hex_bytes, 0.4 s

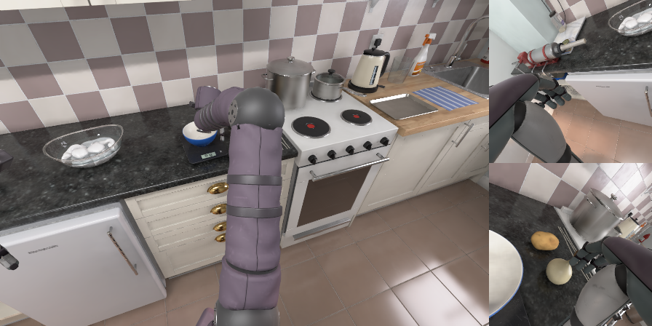R -60 552 827, 8 98 16, 44 -18 88, 111, tips 15 -21 139, 21 105 141, 4 105 141, -12 106 136, -28 108 120. L -429 371 204, 0 100 0, 90 0 -43, 114, tips 15 24 137, 21 -109 141, 4 -109 141, -13 -110 136, -28 -111 118. Camera 670, 0 67 74, 100 0 0

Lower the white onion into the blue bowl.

836B4F87E7D87B895C061800800800800800800800800800800800800800800800800800800800800800000800800800800800800800800800800800800800800800
